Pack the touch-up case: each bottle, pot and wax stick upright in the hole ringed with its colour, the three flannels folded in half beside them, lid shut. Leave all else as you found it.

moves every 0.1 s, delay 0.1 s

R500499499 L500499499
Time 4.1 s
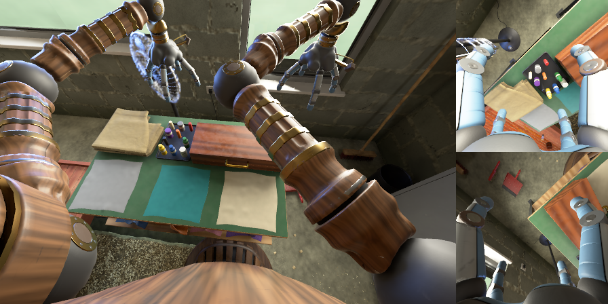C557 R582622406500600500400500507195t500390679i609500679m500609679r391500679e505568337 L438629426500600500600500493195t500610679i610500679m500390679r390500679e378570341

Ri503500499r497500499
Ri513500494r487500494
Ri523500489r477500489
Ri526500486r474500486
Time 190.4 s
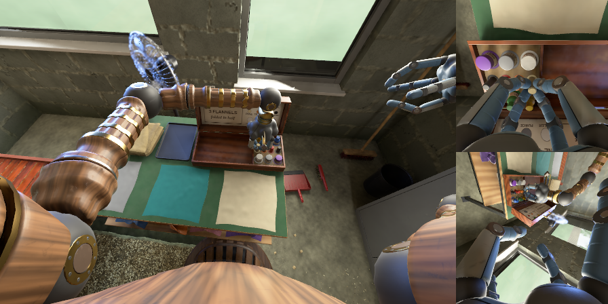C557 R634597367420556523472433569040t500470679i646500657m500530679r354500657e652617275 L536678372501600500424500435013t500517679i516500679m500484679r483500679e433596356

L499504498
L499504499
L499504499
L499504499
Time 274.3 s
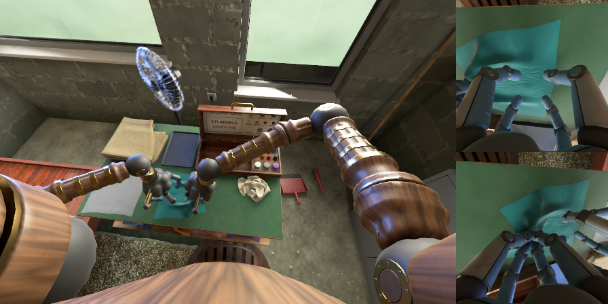C557 R462704320469595504443479579000t500488679i510498681m499506682r486501680e579605344 L427711325509600499423507437069t500545678i544500678m500456678r455500678e340612266

R498505500 L499503499501500505500t500501501r499500501
R499504499 L499502499501500504500i501500501
R499503499 L499501499500500504500
hold
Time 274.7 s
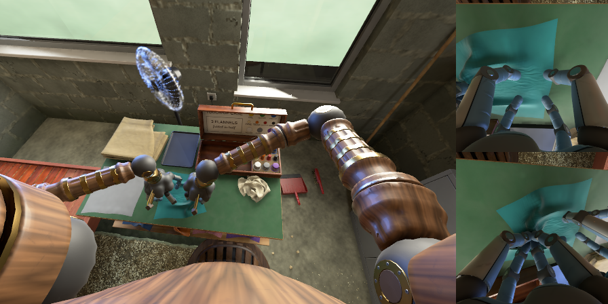C557 R461706320469595504443479579000t500488679i510498681m499506682r486501680e578607343 L426712325502600501422502437070t500545679i545500678m500455678r455500679e342613269

hold
L500500499
hold
hold
hold
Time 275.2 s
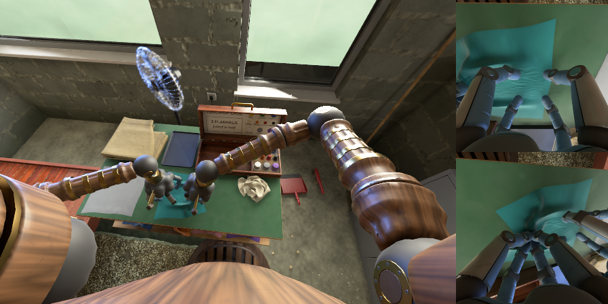C557 R460707320469595504443479579000t500488679i510498681m499506682r486501680e577607343 L426712325500600500422500437070t500545679i545500679m500455678r455500679e342614271

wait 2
L501500499
hold
Lt500495500i494500500m500504501r505500500
hold
Lt500494500i494500500m500504500r505500500
Lt500495500i494500500m500506500r505500500
Lt500495500i494500500m500506500r505500500
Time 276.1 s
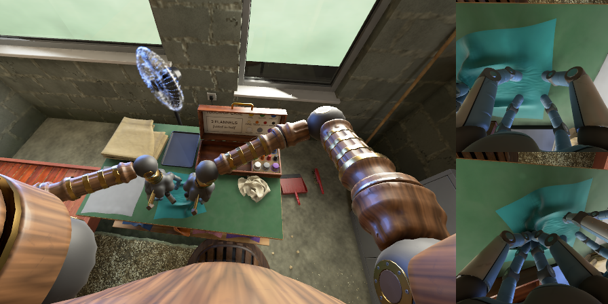C557 R460707320469595504443479579000t500488679i510498681m499506682r486501680e577607343 L426712325500600500422500437062t500540679i540500679m500459679r459500679e342614271

Lt500495500i494500500r505500500
Lt500495500i494500500m500506500r505500500
Lt500495500i494500500m500506500r505500500
Lt500495500i494500500m500506500r505500500
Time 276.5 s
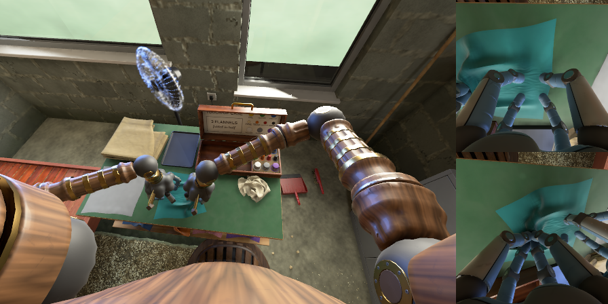C557 R460707320469595504443479579000t500488679i510498681m499506682r486501680e577607343 L426712325500600500422500437049t500534679i533500679m500465679r465500679e342614271

Lt500495500i494500500m500506500r505500500
Lt500495500i494500500m500506500r506500500
Lt500495500i494500500m500506500r506500500
Lt500495500i494500500m500506500r506500500
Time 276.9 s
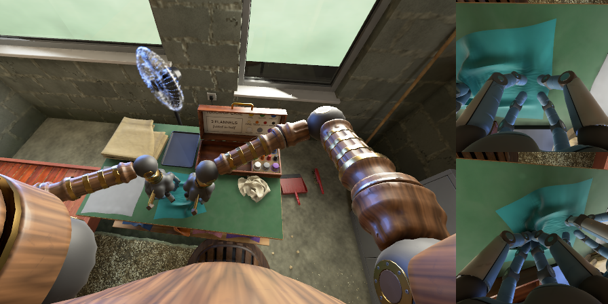C557 R460707320469595504443479579000t500488679i510498681m499506682r486501680e577607343 L426712325500600500422500437036t500528679i527500680m500472679r471500679e342614271

Lt500495500i493500500m500506500r506500500
Lt500495499i493500499m500506499r506500499
Lt500494499i493500499m500507499r506500499
Lt500495500i493500500m500506500r506500500
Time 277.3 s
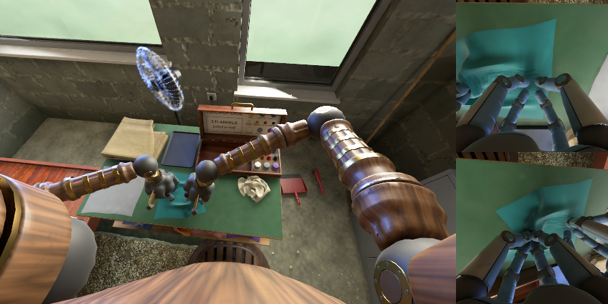C557 R460707320469595504443479579000t500488679i510498681m499506682r486501680e577607343 L426712325500600500422500437023t500521679i519500680m500479679r477500679e342614271

Lt500496500i494500500m500505500
Lt500496501i494500500m500505500r505500500
Lt500495500i493500499m500506499r506500499
Lt500495500i494500499m500506499r506500499
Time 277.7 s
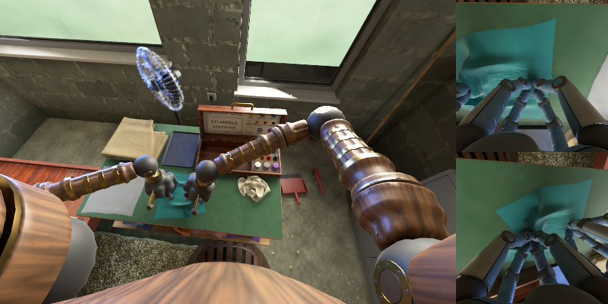C557 R460707320469595504443479579000t500488679i510498681m499506682r486501680e577607343 L426712325500600500422500437011t500516679i512500680m500485679r483500679e342614271

Lt500494500i495500499m500506500r505500500
Lt500494499m500507499r505500500
Lt500493499r506500500
Lt500492499i493500500m501509500r508500500
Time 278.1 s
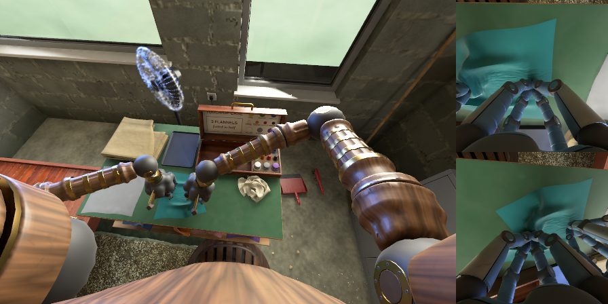C557 R460707320469595504443479579000t500488679i510498681m499506682r486501680e577607343 L426712325500600500422500437005t500512681i510500681m499487681r487500680e342614271

L500500499t500491499i491501499m501511499r509500500
Lt500490498r511500498
Lt500486492i482500492m500517492r518499492
Lt500477485i468500482m500531482r531500482
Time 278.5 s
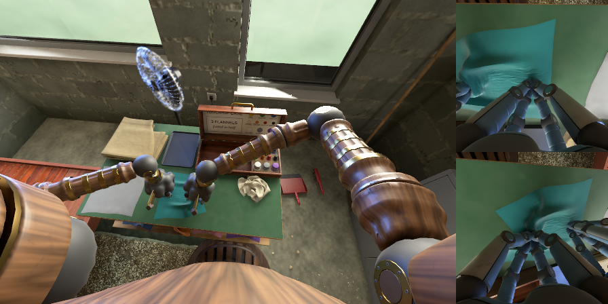C557 R460707320469595504443478579000t500488679i510498681m499506682r486501680e577607343 L426712325500600500422500437002t500512684i511500684m500490684r489500684e342613271

Lt500468479i455500471m500544471r543500471
L501501499t500467478i454500468m500546468r545500468
hold
hold
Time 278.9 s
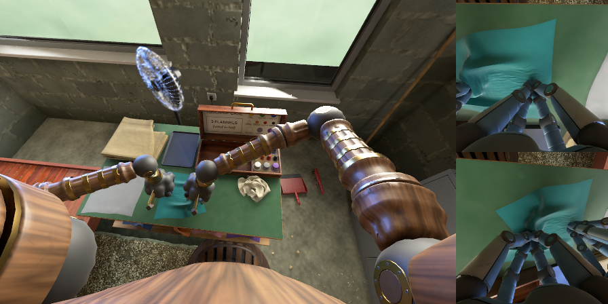C557 R460707320469595504443479579000t500488679i510498681m499506682r486501680e577607343 L426712325500600500422500437000t500510682i508500683m499491683r490501683e342613271

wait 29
R504500496
R508500493
R511500492e507498499
R511501492
